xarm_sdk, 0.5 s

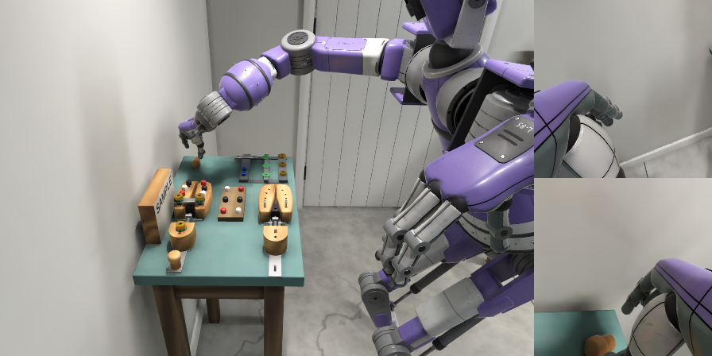R 669 -283 64, 1 -26 -97, 73 -65 19, 30, tips 15 17 124, 15 81 125, 6 44 75, -10 40 66. L 269 441 332, 0 0 -100, -98 -18 0, 96, tips 15 12 123, 21 -106 124, 4 -106 125, -13 -107 122. Base. Camera 438 709 573, 1 -85 -52, -100 -1 0
right.set_servo_cartesian([669.3, -283.0, 63.6, 169.1, 10.5, 46.4])
right.set_gripper_position(268)
right.move_thumb(15.0, 17.1, 124.4)
right.move_index(15.2, 81.0, 125.2)
right.move_middle(6.0, 43.7, 74.8)
right.move_ring(-10.0, 40.2, 66.2)
left.set_servo_cartesian([269.1, 440.9, 332.0, 179.7, 0.1, -79.8])
left.set_gripper_position(850)
left.move_thumb(15.1, 12.0, 123.1)
left.move_index(21.1, -105.7, 124.2)
left.move_middle(4.0, -106.2, 125.3)
left.move_ring(-12.5, -106.9, 121.5)
base.move(0.0, 0.0, 0.0)

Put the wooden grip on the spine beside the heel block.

right.set_servo_cartesian([667.9, -283.3, 60.6, 170.2, 33.9, 76.8])
right.set_gripper_position(203)
right.move_thumb(15.0, 20.8, 124.4)
right.move_index(15.2, 72.7, 125.4)
right.move_middle(6.0, 43.6, 73.7)
right.move_ring(-10.0, 40.0, 66.5)
left.set_servo_cartesian([269.3, 440.8, 332.0, 179.7, 0.1, -79.8])
base.move(-0.2, -0.2, 0.0)
